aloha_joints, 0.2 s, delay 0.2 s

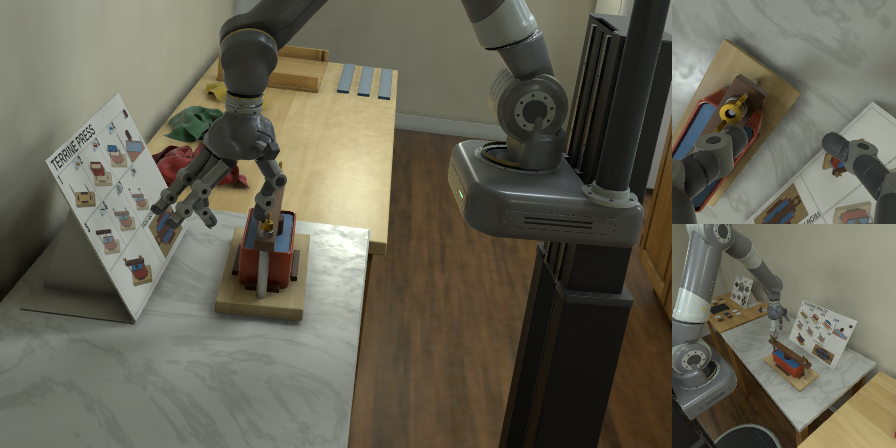R joints 0 25 16 113 -23 50 -22, 540 111 1021, 0 0 -100, 87 50 0, 68, tips 0 -45 175, 30 125 157, 0 45 176, -30 125 157. Torso joints 839. Base. Camera 500 1676 1654, -7 -92 -38, -99 4 11
[0.006, 0.443, 0.279, 1.970, -0.403, 0.873, -0.380, 0.44, 0.000, -0.045, 0.175, 0.030, 0.125, 0.157, 0.000, 0.045, 0.176, -0.030, 0.125, 0.157, 0.839, 0.000, 0.000, 0.000]

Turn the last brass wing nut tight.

[-0.004, 0.391, 0.354, 2.071, -0.424, 0.833, -0.530, 0.46, 0.000, -0.048, 0.174, 0.030, 0.125, 0.157, 0.000, 0.046, 0.177, -0.030, 0.125, 0.157, 0.839, 0.000, 0.000, 0.000]
